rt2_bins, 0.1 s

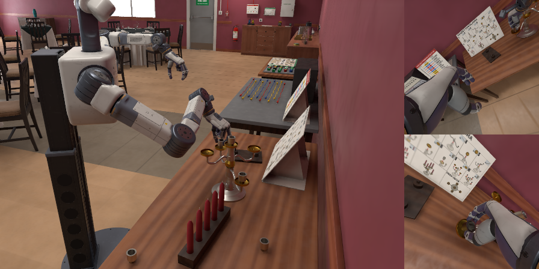R 570 -58 180, 0 0 -100, 82 -57 1, 22, tips 15 28 124, 24 65 125, 6 65 125, -10 43 56, -22 42 51. L 429 400 373, 0 0 -100, -91 42 0, 55, tips 15 -12 125, 24 -82 125, 6 -82 126, -10 -40 66, -21 -39 59. Base. Camera 223 -1291 769, 19 90 -40, 98 -20 2

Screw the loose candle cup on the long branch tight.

0 128 128 127 128 128 153 198 127 125 128 128 130 128 128 130 128 128 128 128 128 128 128 128 128 128 128 128 128 108 128 128 128 128 128 128 128 128 128 128 128 128 128 128 128 128 128 128
